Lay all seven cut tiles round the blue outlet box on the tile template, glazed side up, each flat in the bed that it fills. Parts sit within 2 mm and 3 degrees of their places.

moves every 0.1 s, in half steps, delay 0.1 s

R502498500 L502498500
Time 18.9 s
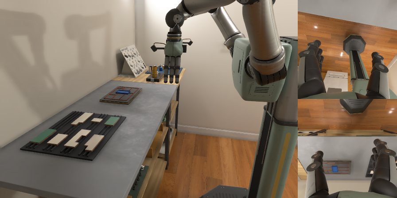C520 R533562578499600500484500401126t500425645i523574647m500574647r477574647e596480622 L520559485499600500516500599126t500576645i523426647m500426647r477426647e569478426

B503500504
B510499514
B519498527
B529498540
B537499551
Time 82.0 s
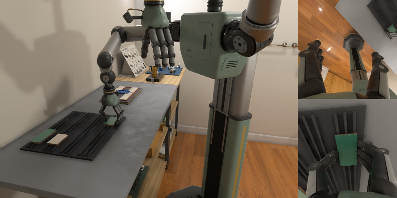C520 R445626515502600500597498477045t500469645i523531647m500531646r477531647e453523580 L498529422500600499458500591126t500576645i523426647m500426647r477426647e572448400

Rt500514497i500493499
R500496502r500493499
R500480502
R501460506t500513497
R504440528
R505434556
R507450591e531468587
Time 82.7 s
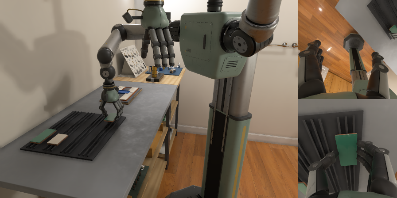C520 R445619517502600500597498477045t500469645i523531647m500532646r477532647e454519584 L497529421500600500458500591126t500576645i523426647m500426647r477426647e572448400

R508478615500502498500
R509492627
R509498625
R509498625
R510498623
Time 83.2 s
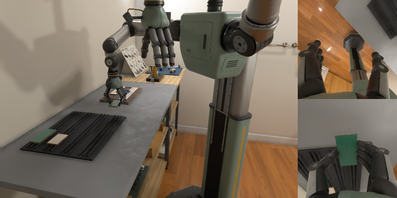C520 R446613548503600499597497476045t500469645i523531647m500532646r477532647e468515612 L498529422500600499458500591126t500576645i523426647m500426647r477426647e572448400

R511498625
R508498623
R509498625
R509498625500502500500
R509498625
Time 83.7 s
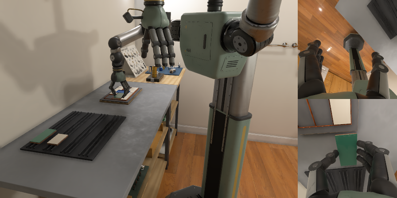C520 R448613582503600499597497477045t500469645i523531647m500532646r477532647e491518634 L498529422500600499458500591126t500576645i523426647m500426647r477426647e572448400

R509498625e575510532
R510498623e564508526
R510498621e552492521
R510498623e540472513 Le498500500
R510498623e527462508 Le500500500
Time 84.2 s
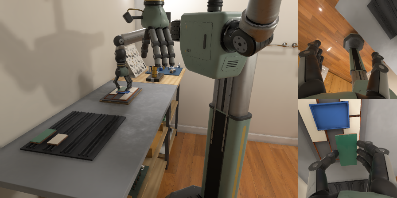C520 R450613616503600498597497476045t500469645i523531647m500532646r477532647e511518643 L498529422500600499458500591126t500576645i523426647m500426647r477426647e571448400

R509498625e517470502
R508502621500502500500
R508512605
R507526581
R505532546502500501500
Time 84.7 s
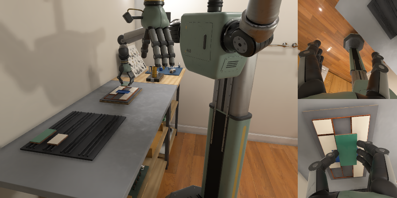C520 R451615649504600498597496475045t500469645i523531647m500532646r477532647e516512644 L498529422500600499458500591126t500576645i523426647m500426647r477426647e571449400

R504532516
R502518500
hold
hold
hold
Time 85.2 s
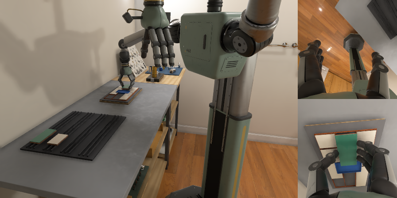C520 R451621655503600499597497475045t500469645i523531647m500532646r477532647e513513644 L497529422500600499458500591126t500576645i523426647m500426647r477426647e572449400

R504498499
hold
R504498499500500498500
R505498497499500494500
R509500496498500490500
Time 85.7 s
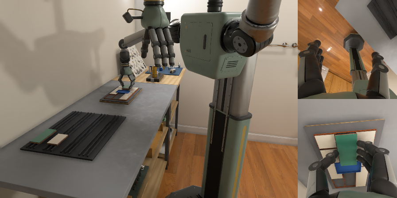C520 R452621655504600499597496475045t500469645i523531647m500532646r477532647e513513644 L498529422500600499458500591126t500576645i523426647m500426647r477426647e571449400

R514502497496500484500
R514502497496500484500
R509502496497500486500
R507504496500500490500
R505504497
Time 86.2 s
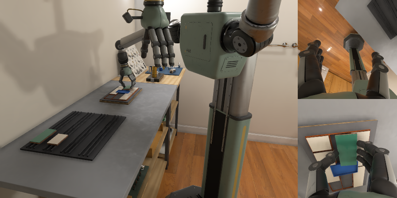C520 R454622655516599496595484475045t500469645i523531647m500532646r477532647e506516641 L497529422500600499458500591126t500576645i523426647m500426647r477426647e571449400

R506504499500500498500t500506499i500497500m500497500r500496500
R504504499t500501500i500499500m500499500r500499500
R504502499t500499500i500501500m500501500r500501500
R506500499
R506498499501500506500t500499500i500501500m500501500r500501500
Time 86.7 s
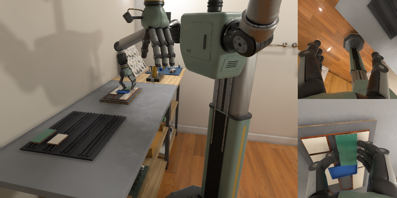C520 R455624654518598496595481475047t500468645i523533647m500533647r477533647e504516640 L498529422500600499458500591126t500576645i523426647m500426647r477426647e572449400

R506496499504500518500t500499500i500501500m500501500r500501500
R506494499507500523500t500497500i500502500m500502500r500502500
R506490499507500523500
R500492498504500518500i500501500m500501500
R492496500500500510500t500498500
